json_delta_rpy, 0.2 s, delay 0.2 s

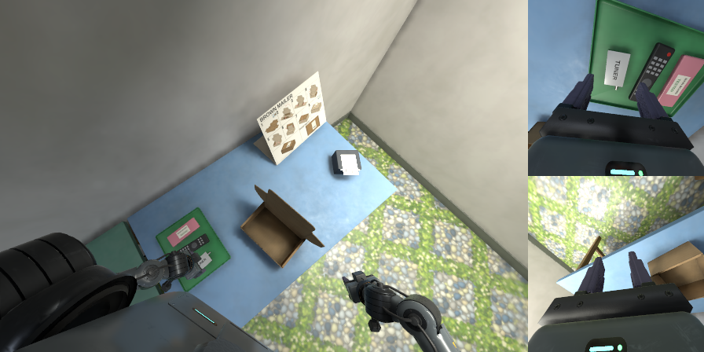R 292 -290 1009, 18 0 -98, -69 71 -13, 44. L 38 256 898, 0 1 -100, 33 94 0, 76. Base. Camera 209 28 1811, 32 18 -93, 49 -87 0

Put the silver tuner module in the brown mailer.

{"left": {"position": {"x": -0.2, "y": 0.0, "z": -24.2}, "grip": 0.80}}
